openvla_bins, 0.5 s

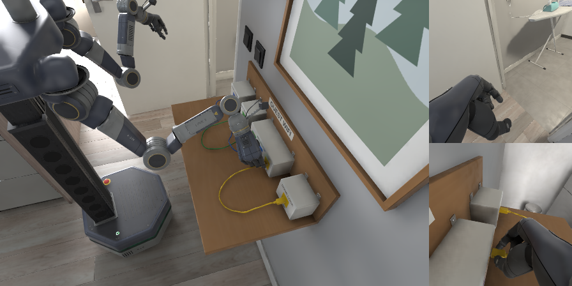R 171 69 875, 47 57 68, 9 73 -67, 2, tips 11 35 123, 16 59 126, 7 45 63, -10 43 56, -22 42 51. L -256 -558 1263, 47 60 65, -9 76 -64, 20, tips 14 -22 124, 15 -71 125, 7 -43 74, -10 -40 66, -22 -39 59. Base. Camera 766, 0 -64 -77

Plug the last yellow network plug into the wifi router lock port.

130 126 130 128 127 129 0 126 128 128 128 128 128 127 128 128 128 128 128 128 128 128 128 128 128 128 128 128 54 128 128 128 128 128 128 128 128 128 128 128 128 128 128 128 128 128 128
